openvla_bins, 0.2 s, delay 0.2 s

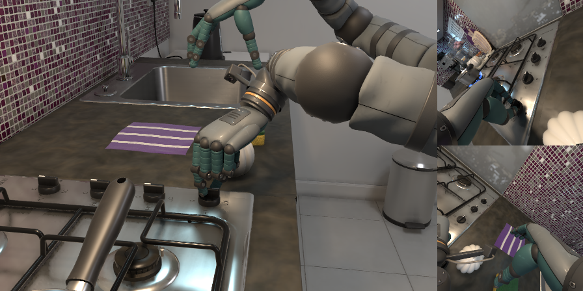R 12 -153 794, -1 93 37, -99 -6 11, 96, tips 15 -12 123, 21 106 124, 4 106 125, -13 107 122, -28 104 102. L -12 65 688, -15 95 27, 76 -6 64, 0, tips 18 -37 124, 15 -61 125, 7 -44 64, -9 -41 57, -21 -41 52. Camera 353, 1 -93 -38

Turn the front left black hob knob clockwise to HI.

128 128 128 128 128 128 255 128 128 128 128 128 128 128 128 128 128 128 128 128 128 128 127 128 127 128 144 134 0 127 128 128 128 128 128 128 128 128 128 127 127 128 128 128
